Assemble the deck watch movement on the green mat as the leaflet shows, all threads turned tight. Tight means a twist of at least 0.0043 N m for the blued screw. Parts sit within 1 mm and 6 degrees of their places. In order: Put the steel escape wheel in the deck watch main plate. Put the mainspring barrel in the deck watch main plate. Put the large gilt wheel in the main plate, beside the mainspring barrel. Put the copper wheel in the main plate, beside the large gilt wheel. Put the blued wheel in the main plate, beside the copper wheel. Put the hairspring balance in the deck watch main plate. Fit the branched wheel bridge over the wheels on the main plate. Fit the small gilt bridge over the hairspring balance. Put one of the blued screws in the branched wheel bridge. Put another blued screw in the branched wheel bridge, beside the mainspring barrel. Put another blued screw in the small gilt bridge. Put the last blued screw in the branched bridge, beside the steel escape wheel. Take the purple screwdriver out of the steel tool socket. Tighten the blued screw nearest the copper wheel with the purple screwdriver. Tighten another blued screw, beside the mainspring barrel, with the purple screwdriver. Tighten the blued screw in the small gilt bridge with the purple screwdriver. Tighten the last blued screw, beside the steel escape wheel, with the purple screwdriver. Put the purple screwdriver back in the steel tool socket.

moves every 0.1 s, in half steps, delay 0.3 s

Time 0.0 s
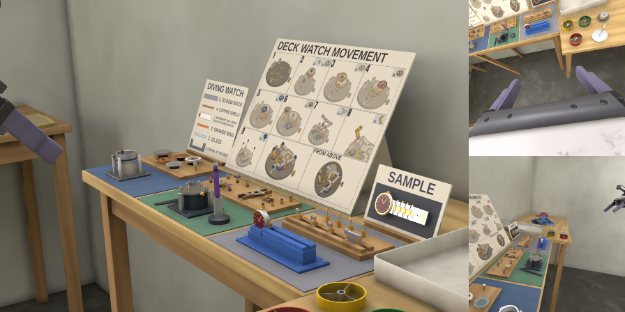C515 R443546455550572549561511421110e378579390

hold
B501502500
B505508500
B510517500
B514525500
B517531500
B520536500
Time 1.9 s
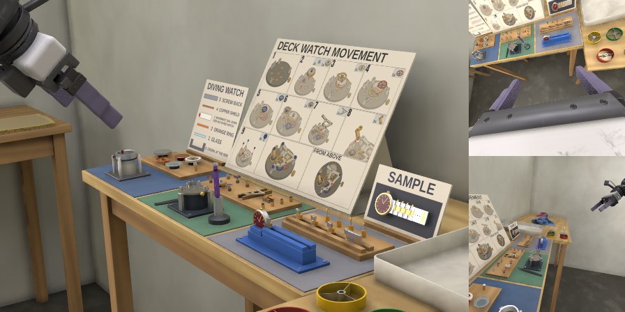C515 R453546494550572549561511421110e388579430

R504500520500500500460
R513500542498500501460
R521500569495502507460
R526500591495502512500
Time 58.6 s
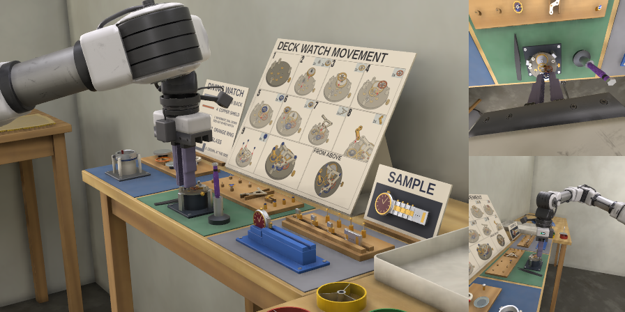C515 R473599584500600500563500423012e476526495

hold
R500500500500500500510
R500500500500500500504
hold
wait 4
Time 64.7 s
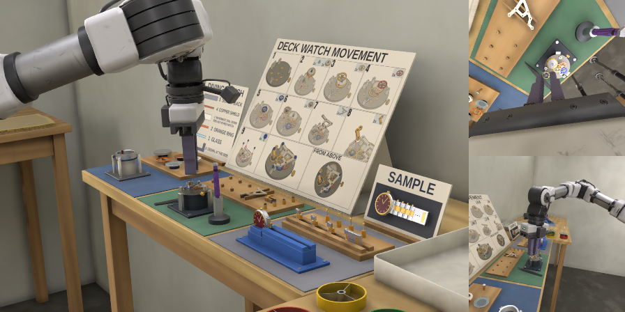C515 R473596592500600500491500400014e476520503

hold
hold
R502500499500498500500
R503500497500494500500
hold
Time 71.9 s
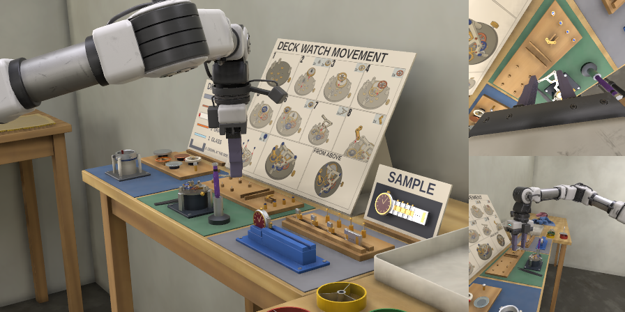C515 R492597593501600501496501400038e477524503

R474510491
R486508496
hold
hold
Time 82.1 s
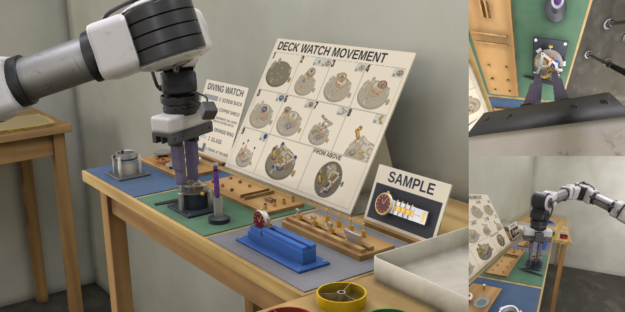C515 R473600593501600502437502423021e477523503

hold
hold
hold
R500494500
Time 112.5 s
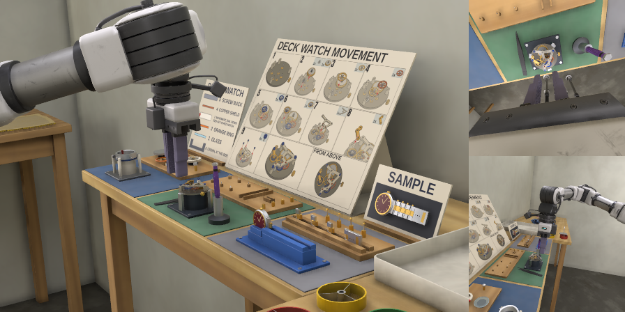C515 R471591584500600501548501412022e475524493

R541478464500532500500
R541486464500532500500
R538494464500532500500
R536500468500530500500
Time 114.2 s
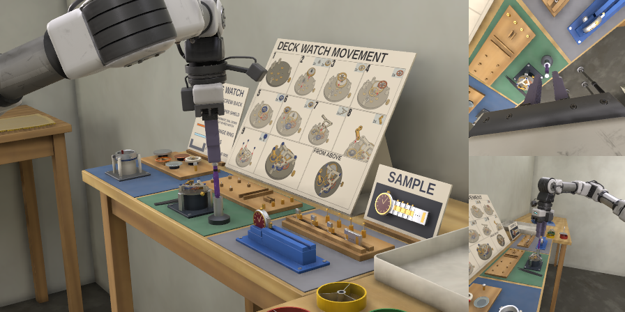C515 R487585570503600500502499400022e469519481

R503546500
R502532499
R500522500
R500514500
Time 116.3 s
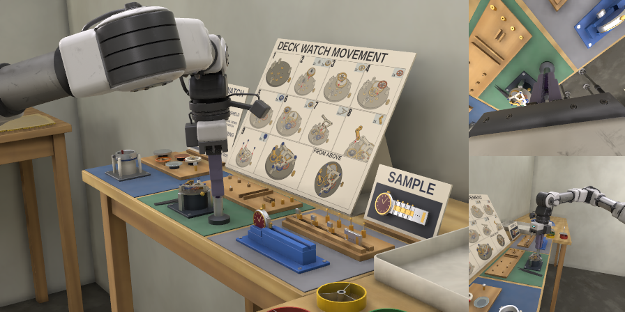C515 R488599570503600500502500400008e472525481

R496468511498466501500
R493480522498434501500
R488490532500412503500
R486494536498402501500
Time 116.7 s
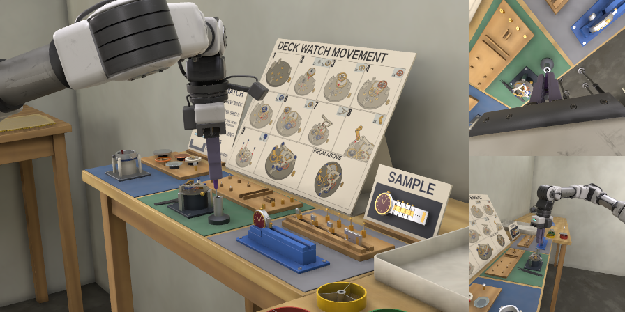C515 R487590570503600500507499400008e471522482

R486498539498398501500
R486500539498398501500
R486502536500402503500
R488504532500410503500
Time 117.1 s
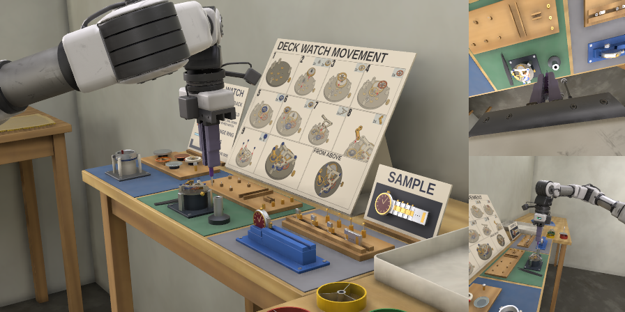C515 R485588577502600500566499425008e474525488

R490504525501428502500
R493504517500448500500
R498504507500472500500
R500502503
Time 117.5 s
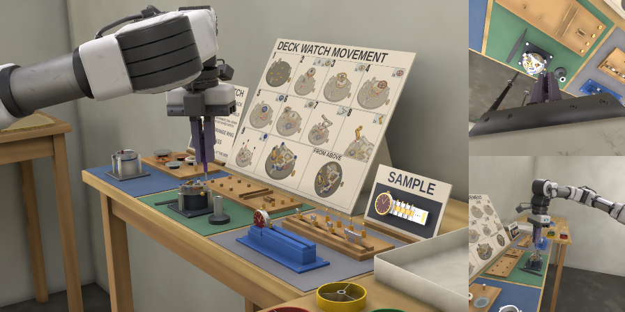C515 R482588584501600501599500484008e477530494

hold
R500500500500500500500
hold
R500500500
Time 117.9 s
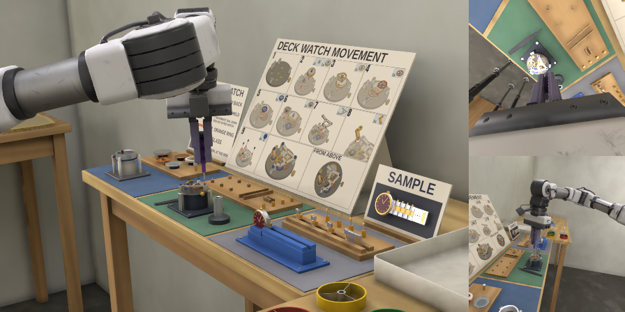C515 R482589586500600501600500502008e477530495

hold
R500502500
R500506500498500501500
R500508500
R500508500500508500500
R500506500500550500500
R500506500500594500500e498492501
R500506500500618500500
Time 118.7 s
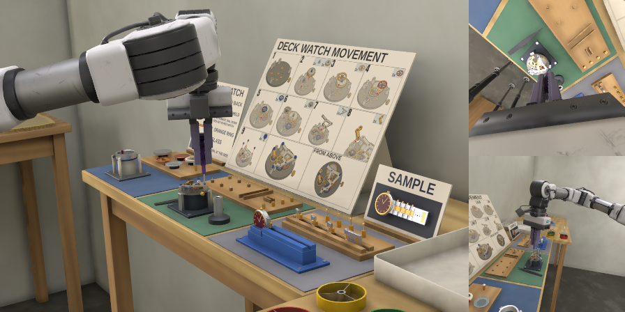C515 R482589586500600500600500501008e477531495

R500506500500622500500
R500506500500624500500
R500506500500624500500
R500506500500624500500
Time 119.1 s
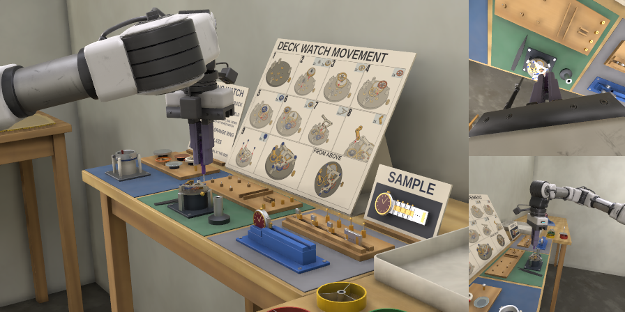C515 R482590586500600500579500438008e476527495

R500506500500622500500
R500504500500622500500
R498506501500624500500e500500503
R498504501500624500500e504512502
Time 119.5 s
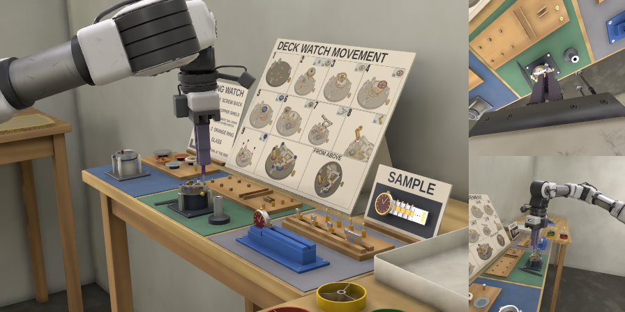C515 R482590585500600500501500400008e475521495

R498504501500616500500
R500502500500574500500
R500498500500520500500
R500498500501456502500
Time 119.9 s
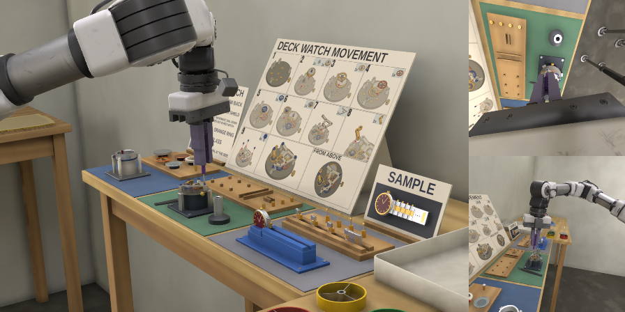C515 R482590585500600500423500436008e474519496

R500498500500406503500
R500500500500382500500
R500500503500378500500
R500500500500378500500
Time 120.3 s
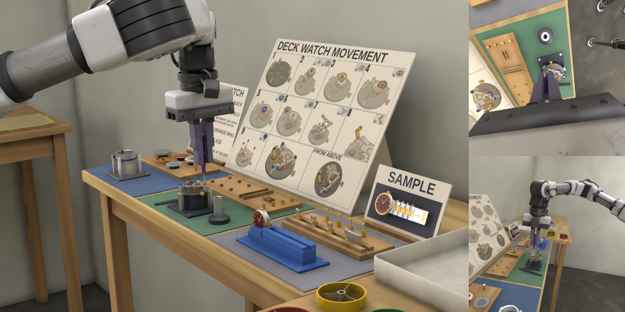C515 R482589585500600500424500435008e475521495

R500500500500378500500
R500500500500378500500
R498502501500380500500
R500500500500380500500e503514500
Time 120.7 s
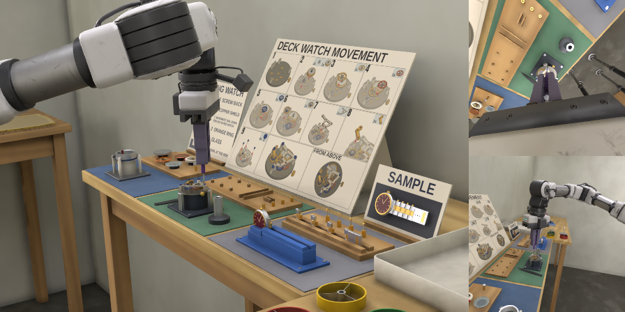C515 R482589586500600500503500400008e476526495

R500500500498378501500
R500500500500378503500
R500500500501378502500
R499500498501378502500
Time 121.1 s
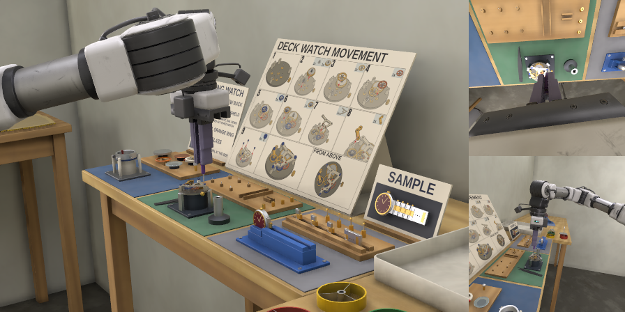C515 R482589586500600500580500440008e477530495

R499500498500386500500
R500506500500428500500
R500508500500480500500
R500506500500544500500
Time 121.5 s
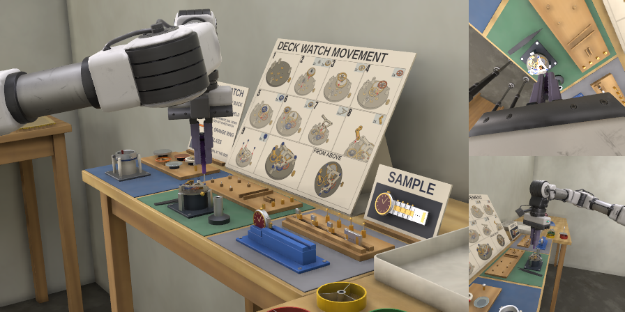C515 R481589585500600500597500524008e478535495

R500506500500596500500
R500506500500620500500
R500506500500624500500
R500506500499624498500
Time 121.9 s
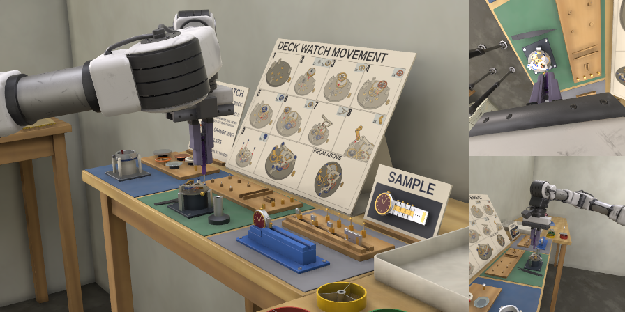C515 R481589586500600500597500523008e478533495

R500506500497624500500e498486504
R500506500500624500500e500500500
R500506500500626500500
R500506500500626500500
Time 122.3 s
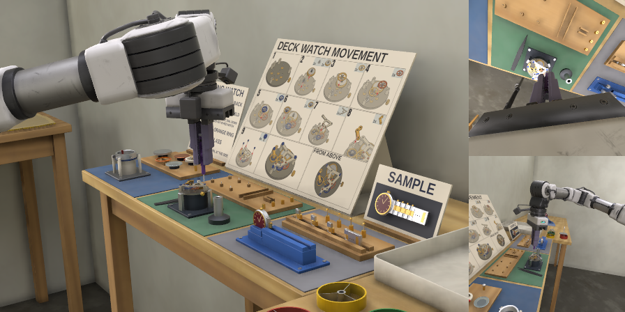C515 R482590586500600500579500439008e477529495

R500506500500624500500e496482501
R500506500500624500500
R500506500500624500500
R500506500500624500500
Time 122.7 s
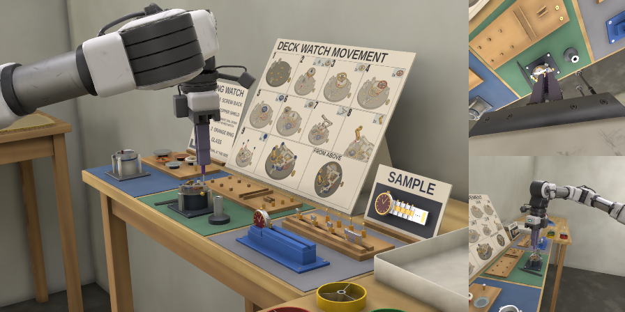C515 R482590585500600500501500400008e476526495

R500504500500616500500
R500500500500576500500
R498496501
hold
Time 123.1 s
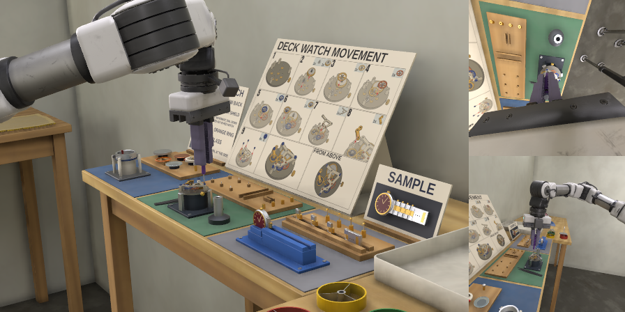C515 R482590585500600500423500436008e474520496

R500496500500502500500
hold
R500500500
R500502500500492500500
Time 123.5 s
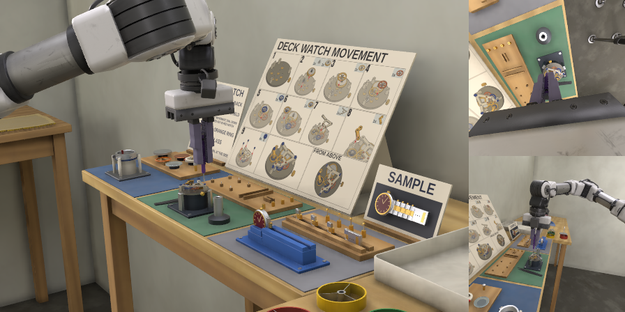C515 R481589585500600500411500455008e474518496

R500502500500454500500e506518498
R500502500500414500500
R502502499500394500500
R500500500500392500500
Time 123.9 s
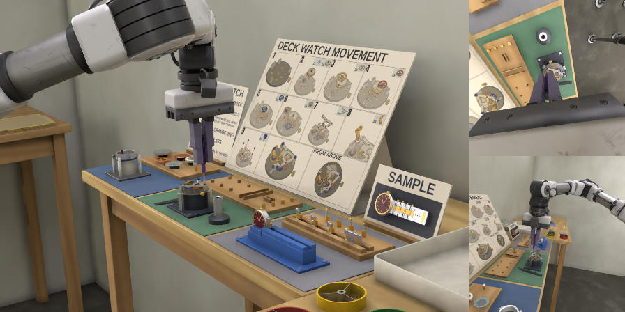C515 R482589585500600500414500450008e474520496

R500500500500392500500
R498500501500390500500
R500500500498390501500
R500502500498390501500
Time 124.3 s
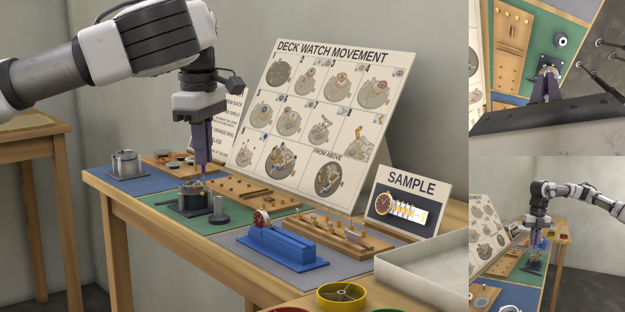C515 R482589585500600500472500404008e476525495

R500500500500390500500
R500500500501390502500e506528498
R500500500501390502500
R500502500500390500500
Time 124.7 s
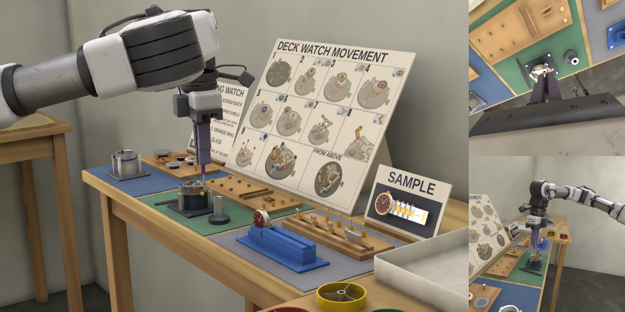C515 R482589585500600500550500414008e477530495

R497500500500390500500
R499500498500390500500
R500500500500390500500
R500502500498398501500
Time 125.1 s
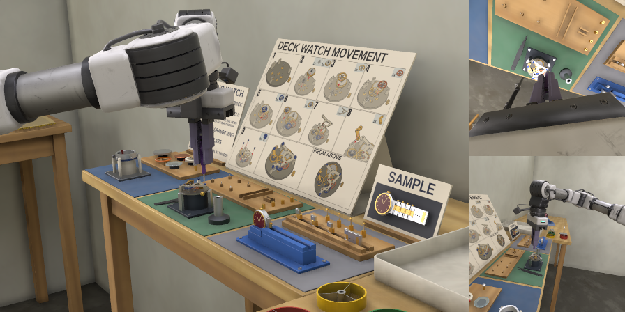C515 R482589585500600500597500477008e478534495

R500504500498434501500
R500506500501484502500
R500506500500546500500
R501506502500596500500e499494498
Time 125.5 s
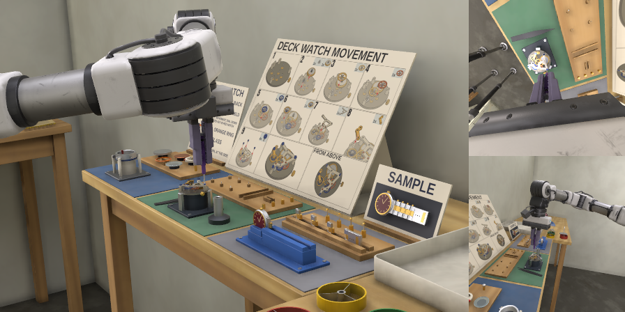C515 R481589585500600500587500550008e478537495

R501506502500618500500
R500506500499624498500
R502506499499624498500
R502506499499624498500e497486497
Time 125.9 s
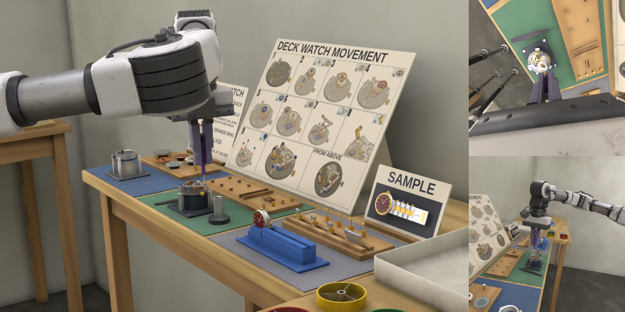C515 R481590585499600500599501511008e478536495

R502506499499626498500
R502506499499626498500
R502506499499624498500
R502506499499624498500
